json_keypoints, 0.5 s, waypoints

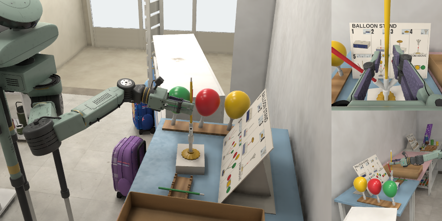R 800 53 260, 98 9 -19, 9 -100 0, 24. Base. Camera 1059 -1065 877, -26 84 -48, 96 29 -2
{"arm": {"points": [682.9, 41.6, 282.7, 798.1, 74.8, 259.9, 802.3, 30.5, 260.0]}, "base": [0.0, 0.0, 0.000]}

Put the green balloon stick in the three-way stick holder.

{"arm": {"points": [657.6, 14.3, 289.6, 765.6, 45.7, 242.4, 769.3, 1.4, 242.2]}, "base": [0.2, 0.3, 0.000]}
